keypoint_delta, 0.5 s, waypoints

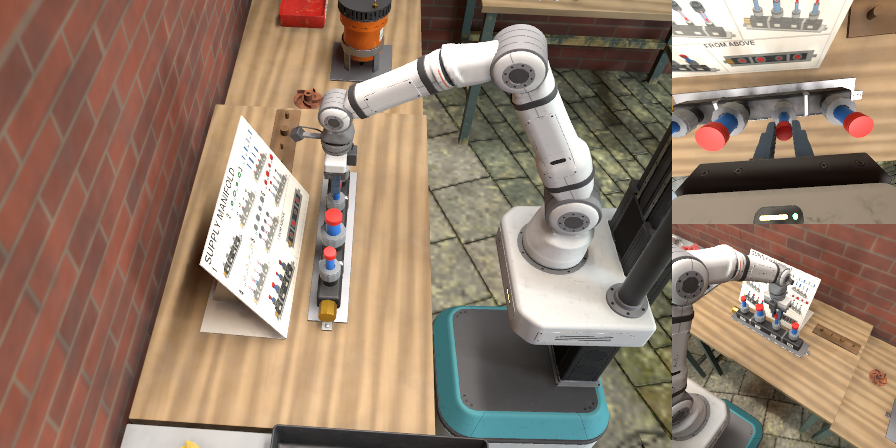R 9 1120 1022, 0 100 1, 7 -1 100, 22. Base. Camera 1276, 1 78 63, 100 -1 0

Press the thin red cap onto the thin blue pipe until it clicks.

R498493500500501452507500548 B500500500
